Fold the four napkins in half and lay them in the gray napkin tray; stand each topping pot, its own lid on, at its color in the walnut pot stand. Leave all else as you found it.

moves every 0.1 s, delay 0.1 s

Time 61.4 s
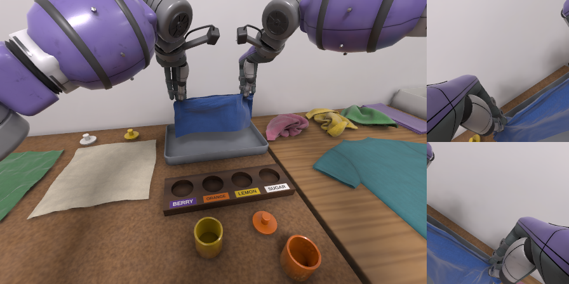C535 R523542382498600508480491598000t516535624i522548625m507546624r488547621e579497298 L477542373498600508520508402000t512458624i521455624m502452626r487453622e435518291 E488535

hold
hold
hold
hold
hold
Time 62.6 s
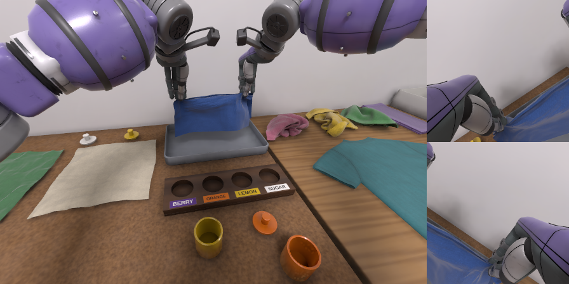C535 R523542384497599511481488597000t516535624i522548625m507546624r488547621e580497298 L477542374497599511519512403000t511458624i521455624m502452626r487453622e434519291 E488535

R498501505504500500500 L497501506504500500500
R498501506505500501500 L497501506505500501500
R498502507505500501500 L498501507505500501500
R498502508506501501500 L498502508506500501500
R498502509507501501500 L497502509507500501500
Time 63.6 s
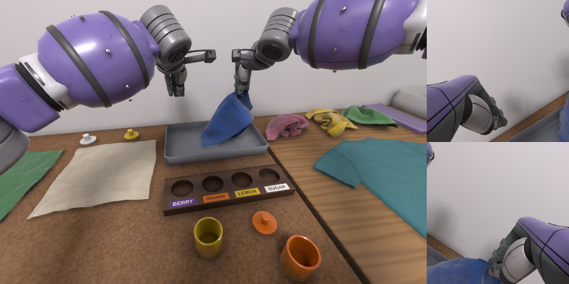C535 R520544393494595532482468593000t516535624i522548625m507546624r488547621e579500300 L474544384493595531518532407000t512452622i521456623m502452626r487453622e432523291 E488535

R497507515506500502500e496512507 L497507515506500501500
R496510517505500501500 L497510517505500501500
R496513516505500501500 L496513516505500501500t505483493i499509496m501507496
R497515513505500501500 L497515513505500501500t505484492i499509496
R499517507 L499517507t503493497i500504499m500505498
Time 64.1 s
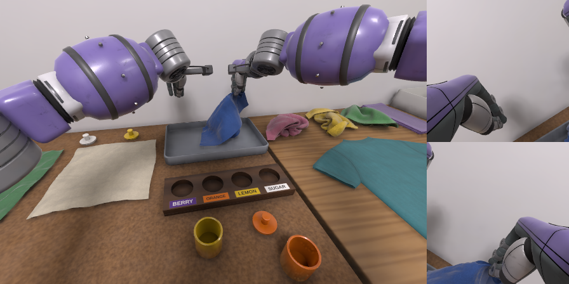C535 R518548401492591541483458589000t516535624i522548625m507546624r488547621e577506304 L472548392492591541517542411000t512453623i521452624m504448626r487449622e433527292 E488535

R500518500500500500500 L500518500500500500500t502502500i500499501m500502499e498506500
R501518494497500499500 L501518495498500499500t502503500i501497501
R502517491496500499500 L501517492496500499500t501503500m500501499
R502515490495500499500 L502516490495500499500t501503500i501497501m500501500
R503515489495500499500 L503514489495500499500t501500500i501496501m500501500
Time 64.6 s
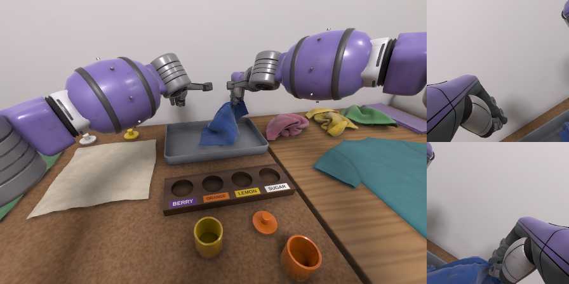C535 R518557401492591541483459589000t516535624i522548625m507546624r488547621e577510305 L472557392492591541517541411000t512454622i522453624m503448626r487449622e433531292 E488535

R503512488495500499500 L502512488495500499500
R503512487494500499500 L502512487494500499500t501500500i501497501
R502511487494500499500 L502512486494500499500
R502511486495500499500 L503511486495500499500t501501500i502496502
R503511487495500499500 L503511487495500499500
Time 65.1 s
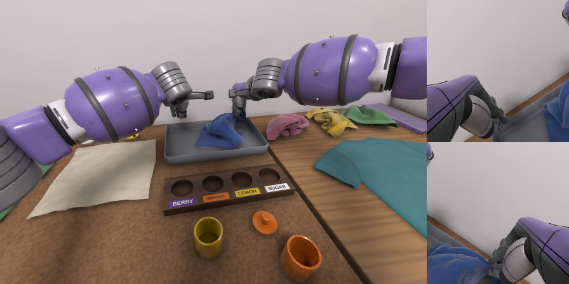C535 R520564394494595531482468593000t516535624i522548625m507546624r488547621e579510304 L474564385494595532518532407000t512455622i522453625m503448626r487449622e430534291 E488535

R503511486495500499500 L503511487494500499500
R502512487495500499500 L503512487494500499500
R502512488494500499500 L502512487495500499500
R502513488494500499500 L502513488495500499500t499500500e497501499
R502512488495500499500 L502512489495500499500
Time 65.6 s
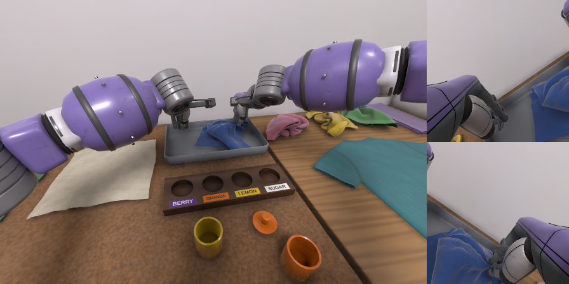C535 R521570387495597523482477596000t516535624i522548625m507546624r488547621e582510303 L475570378496597523518523404000t513455622i524450626m503449626r487449622e428536290 E488535

R503513488495500499500 L503512488495500499500i499500500
R503513489495500499500 L502512488495500499500
R502511490495500499500 L502511490495500499500i499501500
R502510490496500499500 L502511491495500499500
R501509491496500499500 L502510492496500500500
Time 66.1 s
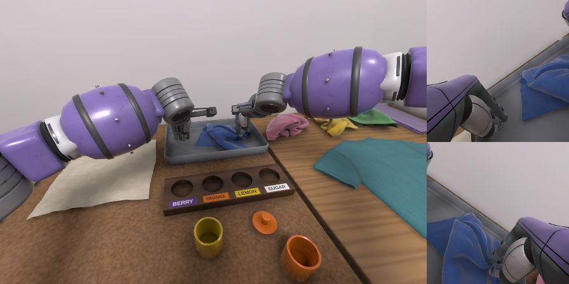C535 R522577380497599514481486597000t516535624i522548625m507546623r488547621e583510302 L476577371498599514519514403000t512455622i523449626m503448626r487449622e426538289 E488535

R501508492496500499500 L501508492497500500500
R501508493497500499500 L501507493497500499500
R501507494497500499500 L501507494497500499500
R501506495 L501506495497500500500
R501505496498500500500 L501505496498500500500t499499500i499501499m501501499
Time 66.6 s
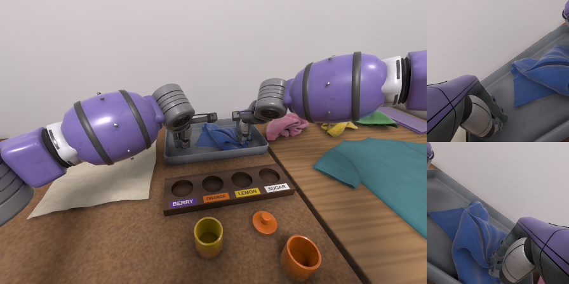C535 R523581376499600508481492598000t516535624i522548625m507546623r488547621e583511302 L477581367499600508519508402000t512455622i523450626m503448626r487449622e426540289 E488535

R501504497 L501503497
R501502498499500500500 L501503497499500500500
R500501498
Li500502500
hold
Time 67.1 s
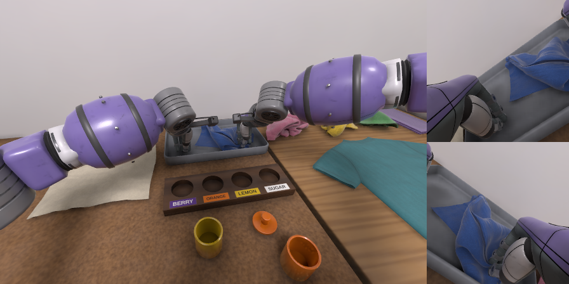C535 R523583374499600505481494598000t516535624i522548625m507546623r488547621e584511302 L478583365499600505519505402000t512455622i523449625m504448626r487449622e425541289 E488535

hold
L500497501500502500500t499500500
L501494501501503500500t499508501i501495501m499495500r500493500
L501491501502505501500t499521502i501483502m499486501r500485501
L501489502502506501500t499528501i501477501m499477501r500477500
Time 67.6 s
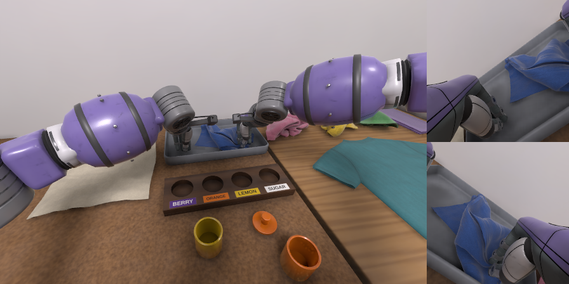C535 R523583374499600505481494598000t516535624i522548625m507546623r488547621e584511302 L478582366499600506517506402000t512456622i523449626m503447626r487448622e425540289 E488535

L502487503502508501500t501522500m501484499
L502486504503510501500i499486498m501488499r500488499
L504485505504511502500t502504500i498492498e496491499
Re501503500 L504486505504512503500e496490499
L505488506503515504500
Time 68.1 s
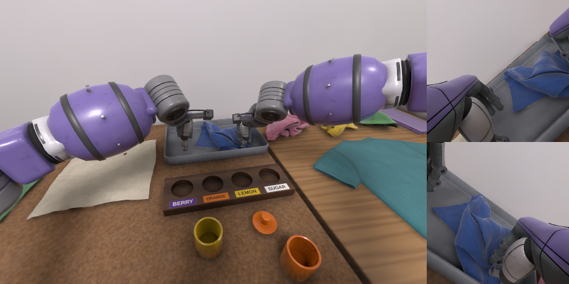C535 R523583374499600505481494598000t516535624i522548625m507546623r488547621e584511302 L479575368497599511501511401045t512484623i523424626m503424626r487423622e423537288 E488535

L506491507503516504500
L507491508503516505500t501499501
L507493508502516506500
L508493509502517506500t502499501i499500500
L508494508503517505500m501501499
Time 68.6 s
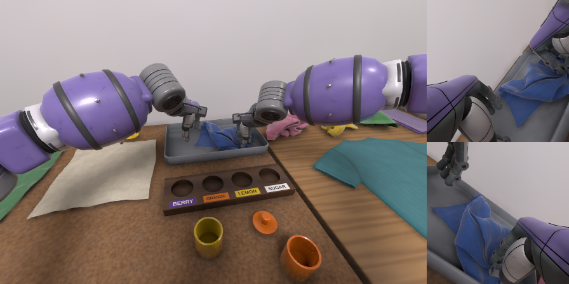C535 R523583374499600505481494598000t516535624i522548625m507546623r488547621e584512302 L482570372493598518471515405046t514484624i522423626m503423626r487423622e424534289 E488535

L508495509503517505500t501500500
L508496509502516506500
L510496510502517506500
L510497509503517505500
L509499509502516505500
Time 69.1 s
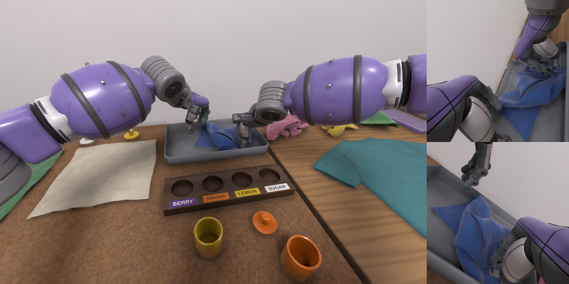C535 R523583374499600505481494598000t516535624i522548625m507546623r488547621e584512302 L486567377489596525442514420045t515483625i521423626m504424625r487423622e428533290 E488535

L509501510501515506500e517497504
L511502510501515507500e522495506
L511503510501514508500
L510505509501513507500
L509505509500512506500
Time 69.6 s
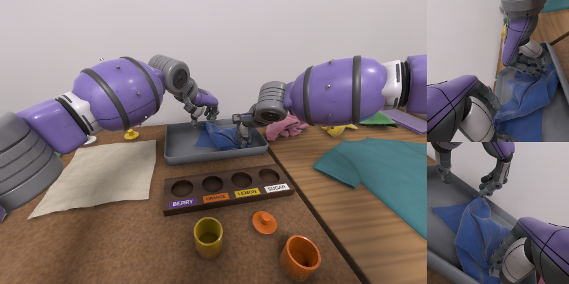C535 R523583374499600505481494598000t516535624i522548625m507546623r488547621e584512302 L492568382486594530421508439045t515483625i521423626m504424625r487423622e438532293 E488535

L507505508500510505500
L507503506500508504500
L505503504500505503500
L504502503501504502500e512494502
hold
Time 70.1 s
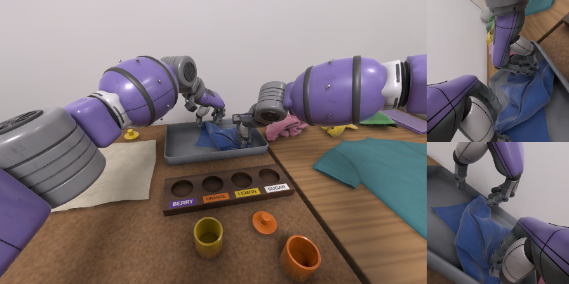C535 R523583374499600505481494598000t516535624i522548625m507546623r488547621e584512302 L496570386484593532412501453045t515483625i521423626m504424625r487423622e451531295 E488535

L500499501500501501500
hold
hold
L499504501
L499509502
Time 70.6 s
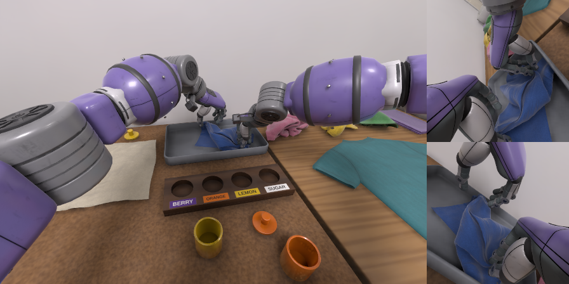C535 R523583374499600505481494598000t516535624i522548625m507546623r488547621e584512302 L496570386483593533410500455045t515483625i521423626m504424625r487423622e453530295 E488535

L499513504
L499515505
L499516505
L498516505
L499513504
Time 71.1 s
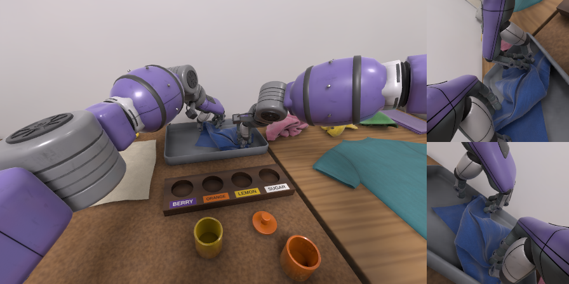C535 R523583374499600505481494598000t516535624i522548625m507546623r488547621e584512302 L495577388483593533411500455045t515483625i521423626m504424625r487423622e458532294 E488535

L500510503
L500506502
hold
hold
hold
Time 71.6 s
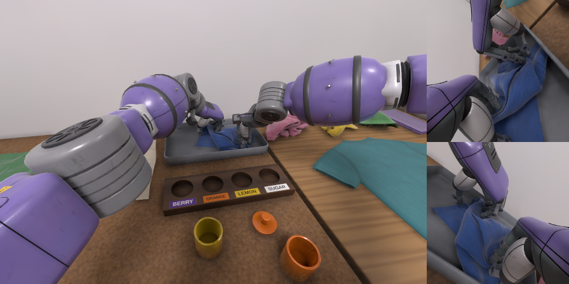C535 R523583374499600505481494598000t516535624i522548625m507546623r488547621e584512302 L495581390483593534410500455045t515483625i521423626m504424625r487423622e466533294 E488535

Lt500497500i500503500m500502501r500503500
Lt500495500i500506500m500504501r500505500
Lt500494500i500506500m500505500r500505500
Lt500495500i500506500m500506500r500505500
L500500500t500495500i500506500m500506500r500505500
Lt500495500i500506500m500506500r500505500
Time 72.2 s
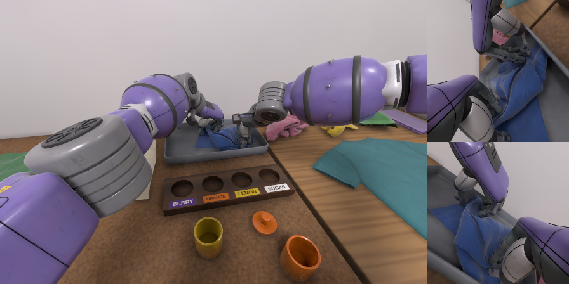C535 R523583374499600505481494598000t516535624i522548625m507546623r488547621e584512302 L495581390483593534411500455032t515477625i521430626m504430626r487429622e466533294 E488535

Lt500495500i500506500m500506500r500505500
Lt500495500i500506500m500506500r500505500
Lt500494500i500506500m500506500r500505500
Lt500495500i500506500m500506500r500505500
Lt500494500i500507500m500506500r500505500
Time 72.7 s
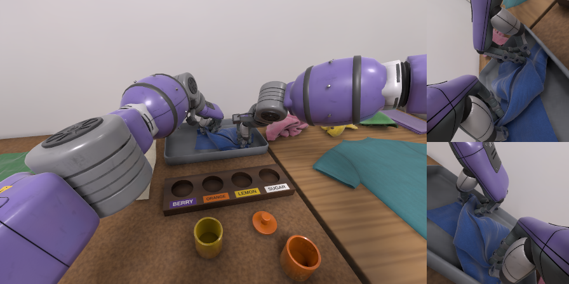C535 R523583374499600505481494598000t516535624i522548625m507546623r488547621e584512302 L495581390483593533411500455015t515469625i521440626m504439626r487437622e466533294 E488535

Lt500494499i500507499m500506499r500505500
Lt500494499i500507499m500506499r500505500
Lt500495500i500506500m500506500r500506500
Li500505500r500506500
Lt499496500i500505499m500505500r500506500
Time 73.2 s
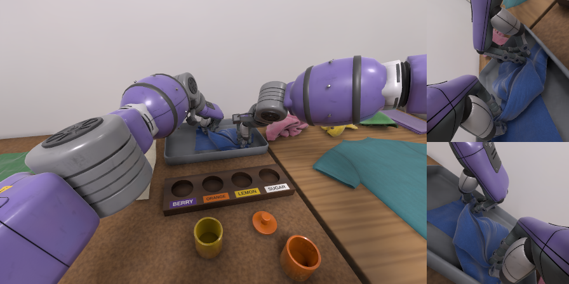C535 R523583374499600505481494598000t516535624i522548625m507546623r488547621e584512302 L495581390483593533411500455000t516463625i521448626m504448626r487445622e466533294 E488535

Lt499493499m500505499r500506500
Lt500493499i500503499m500502499r500505500
Lt502480493i499511496m500505497
Lt504467484i497520491m501510494
Lt505458476i496525487m501514492
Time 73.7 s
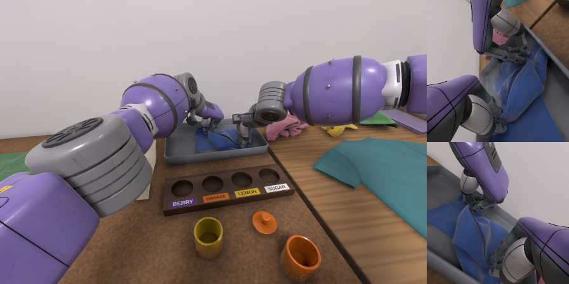C535 R523583374499600505481494598000t516535624i522548625m507546623r488547621e584512302 L495581390483593533411500455000t516462626i522450626m504450626r487453622e466533294 E488535

hold
Lt505459477
hold
Li496525487
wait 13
R500499501 L499498500500499499500e487503502
R500498501 L499497500500498499500e478504502
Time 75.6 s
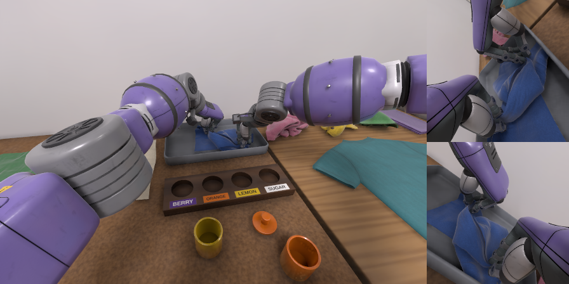C535 R523583374499600505481494598000t516535624i522548625m507546623r488547621e584512302 L495581390483593533411500455000t515460625i522450626m504450626r487453622e466533294 E488535

R500497501 L498496499500497499500e476503501
R500496501 L498496498500496498500
R500494502501500500500 L498493498501495497500
R499494502 L497494497501495497500
R500493502501500500500 L496492497501495497500
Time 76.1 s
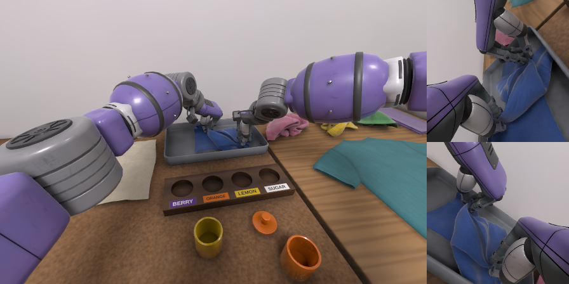C535 R523581375499600506481494598000t516535624i522548625m507546623r488547621e584511302 L494578389484593533414503450000t515460625i522450626m504451626r487453622e454534295 E488535

R500493502501500500500 L496491497500494497500
R500492503502500500500 L496490496500492496500
R499491503 L496489496501492496500
R499490503502500501500 L495489496501492496500
R499489503 L495490496501491495500
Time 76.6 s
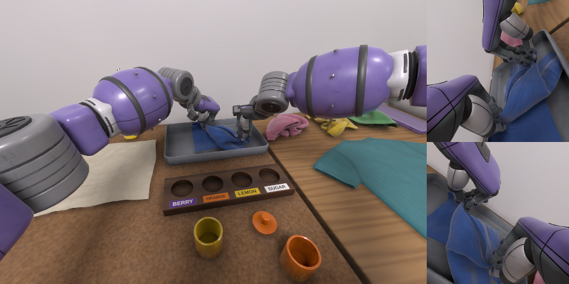C535 R523577376499600508481492598000t516535624i522548625m507546623r488547621e584510301 L492574387485594532421509439000t516460625i522450626m504451626r487453622e444533294 E488535

R500489504502500500500 L495489496501490495500
R500489504 L494489496501490495500
R500489504501500500500 L493490496500490495500
R499489504502500501500 L494491496500489495500
R499489503 L494491497500489496500e491491497
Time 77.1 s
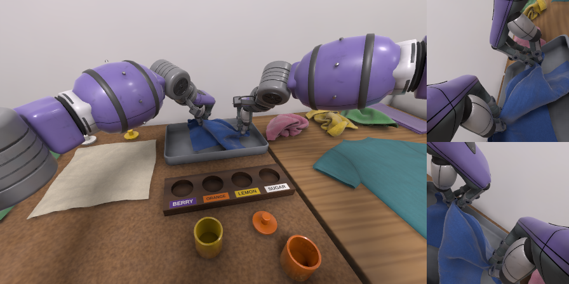C535 R523571378498599511481489598000t516535624i522548625m507546623r488547621e584508301 L489568385488594531434516427000t516460625i522450626m504451626r487453622e436530292 E488535

R499489503501500500500 L494492497500489496500e492491497
R499489504502500500500 L493492496500489495500
R498490503 L494493496500489495500
R499490503501500501500 L493492497500489495500
R499489504502500501500 L494492497500489496500
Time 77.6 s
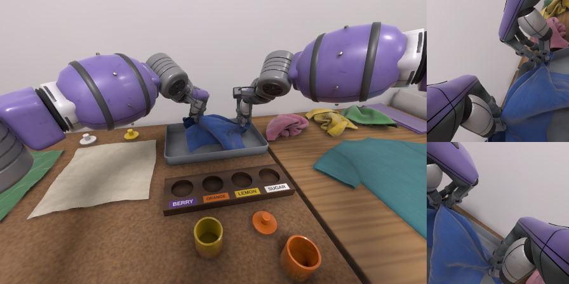C535 R522566380497599514481485597000t516535624i522548625m507546623r488547621e584506300 L486564383490595529452521415000t516460625i522450626m504451626r487453622e431527291 E488535

R499489504502500500500 L494492497500489496500
R499489504 L494492497500489495500
R499489504501500500500 L494492497500489495500
R499489503502500500500 L494492497500489495500
R499489503502500501500 L496491497500489496500
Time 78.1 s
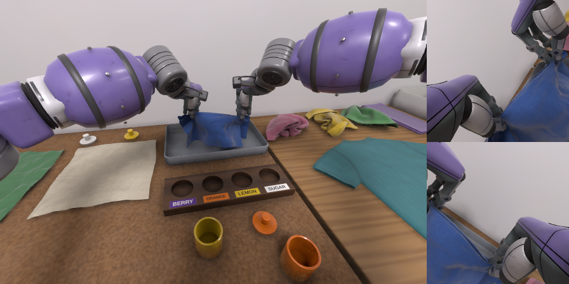C535 R522560383497599517481483597000t516535624i522548625m507546623r488547621e583504300 L483560381493596528472525407000t516459625i522449626m504451626r487453622e428525290 E488535

R499489504502500501500 L495490498500489496500
R500489504 L496490498500489496500e501490499
R499489503502500500500e500500500 L496490498500489497500e502491499
R499490503 L496489498499490497500
R500492503501500500500 L496490498499491497500
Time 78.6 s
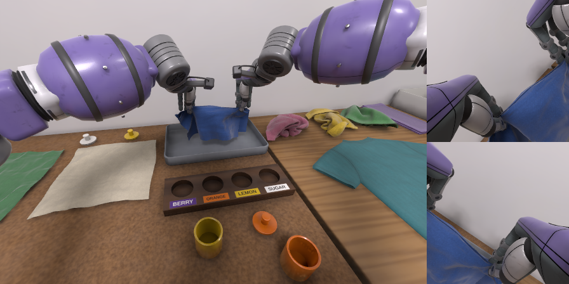C535 R521554385496598520482479596000t516535624i522548625m507546623r488547621e582502300 L481555380494596527493526404000t517459625i522449626m504452625r487453622e428522290 E488535

R500490504501500500500 L496490499499491498500
R501492503502500500500 L497491499500492498500
R501493503 L497492499500492498500
R501494502 L497493499500493498500
R501495502501500500500 L496494499499494499500
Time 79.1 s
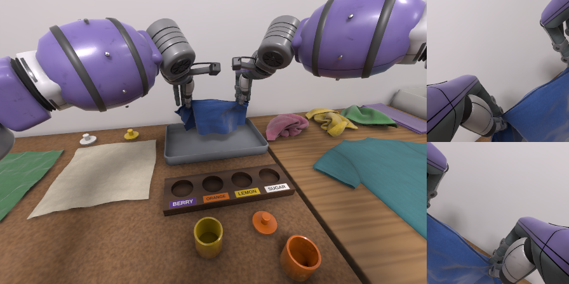C535 R520549386495597522482477596000t516535624i522548625m507546623r488547621e582502300 L479550379495597525510525404000t517459625i522448626m504453625r487453622e431519290 E488535

R502496502 L496495500499496499500
R502497502 L497496500500497499500
R502498502 L497497500500497499500
L497498500
R503500501
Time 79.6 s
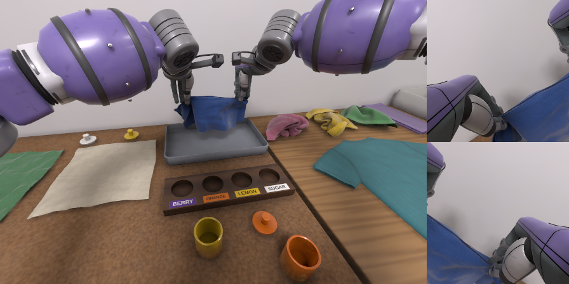C535 R520547387495597523481476595000t516535624i522548625m507546623r488547621e581501299 L479547379496597524518524405000t517459625i522448626m504453625r487453622e432518290 E488535

hold
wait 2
R503500502501500499500 L499500501
R503501503501499500500 L500500503501501500500
R503501505502498500500 L501500505502502500500
R503501506502498500500 L502501506502503501500
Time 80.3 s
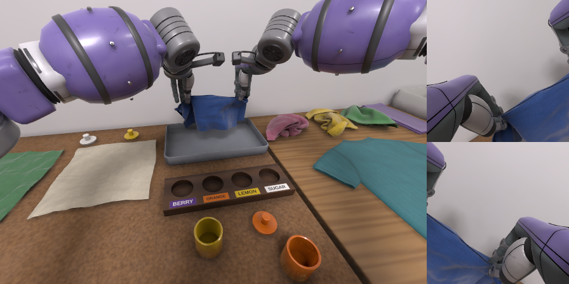C535 R520547387495597524481475595000t516535624i522548625m507546623r488547621e581501299 L479547379496597524518525405000t517459625i522448626m504453625r487453622e433518291 E488535

R503501507502497500500 L503501507502504501500
R502501508503496501500 L503501508503504500500
R502501510504496501500 L504501510503504500500
R501501511504495501500 L504501511504505501500
R499501512504494501500 L503501512504506501500
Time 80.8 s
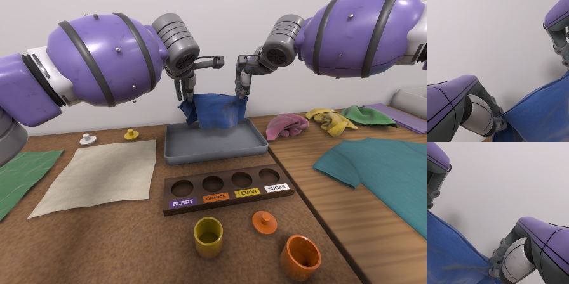C535 R521547391492596528476471592000t516535624i522548625m507546624r488547621e582503300 L481547383496596529512529405000t517459625i522449626m504453625r487453622e434519291 E488535

R498502513505495501500 L500501513505506500500
R497505515505497502500 L498504516505504500500e502505501
R496508518505499502500 L497507518506501500500e505506502
R497512517506500502500 L497511517506500500500e505508502
R497514514506500502500 L497514515506500500500
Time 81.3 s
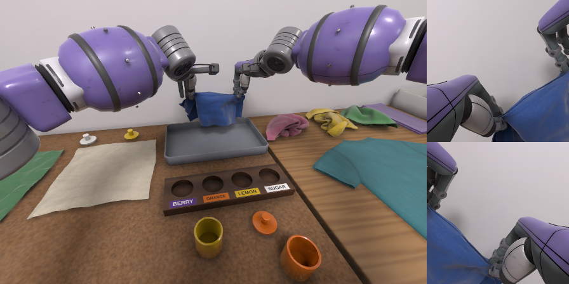C535 R520549399488593535470463588000t516535624i522548625m507546624r488547621e580507303 L481548391498593537505537407000t517459625i522449626m504453625r487453622e436522292 E488535

R499517506 L498516508
R500520499500500500500 L500520500
R502519493497500499500 L501519494498500500500
R502518490495500498500 L502519490496500500500
R502515488495500498500 L502516488495500500500
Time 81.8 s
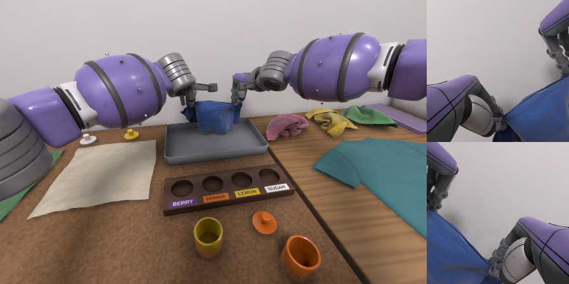C535 R519558402487591538471459587000t516535624i522548625m507546624r488547621e579512304 L480558394498591541505541409000t517459625i522449626m504453625r487453622e436527292 E488535

R503514486495500498500 L503516487494500500500
R503513485494500498500 L503513486494500499500
R503512485494500498500 L504512484494500499500e494499499
R503511485495500498500 L503511484494500500500
R504512484494500498500 L503512484494500500500
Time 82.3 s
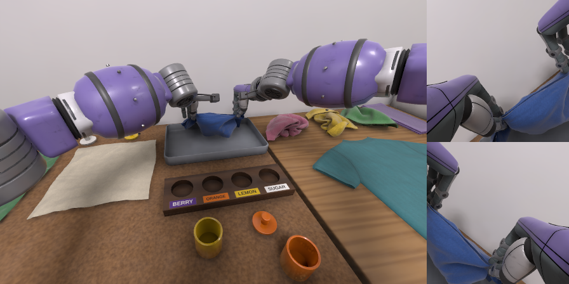C535 R521565394490595529469469590000t516535624i522548625m507546623r488547621e582512303 L482565387499595532505532405000t517459624i522449626m504453625r487453622e433529292 E488535

R504513484494500498500 L504513485493500500500
R502513485494500498500 L503513486493500499500
R502513486494500498500 L503513486494500499500
R503513486494500498500 L502514486494500500500
R503514486495500498500 L503514486494500500500
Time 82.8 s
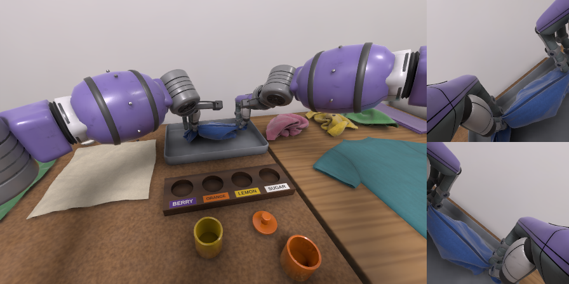C535 R522572386493598519468480593000t516535624i522548625m507546623r488547621e585511302 L484572378499598521505521402000t517458624i522448626m504453625r487453622e431531291 E488535

R503513487495500498500 L503513487494500500500
R502512489495500499500 L503512488495500500500
R502511490496500499500e503505500 L503510489495500500500
R502510490496500498500 L502509490496500500500
R502508491496500499500 L502509491496500500500
